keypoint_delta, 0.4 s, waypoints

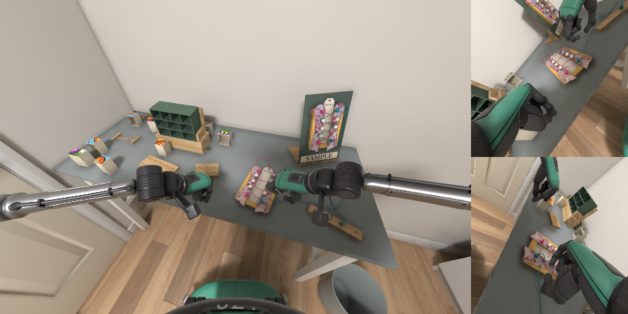R 149 467 267, 2 99 12, -83 -5 55, 8, tips 17 31 106, 18 64 108, 7 43 74, -10 41 66, -22 39 59. L -101 467 257, 0 100 0, -60 -1 -80, 0, tips 9 -47 121, 21 -48 124, 6 -44 69, -10 -41 61, -21 -40 55. Base. Head 0 41. Camera 538, 0 72 69, 100 0 0

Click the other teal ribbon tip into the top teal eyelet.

R648505453506500488511500507t500499500i500500500m500500500r500500500l500500499 L500500500498500496503500503t502501500i500499500m500500500r500500500l501499500 B500500500
